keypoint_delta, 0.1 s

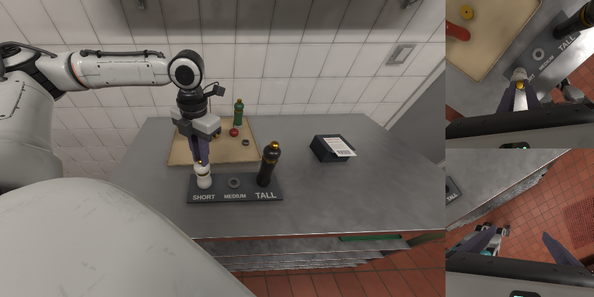R 475 179 -24, 0 100 0, 81 0 -59, 128. L -69 348 322, 0 100 0, 81 0 -59, 24. Base. Head 36 43. Camera 503, 0 68 73, 100 0 0

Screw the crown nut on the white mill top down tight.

R500500500 L500500500484500493516500507 B500500500
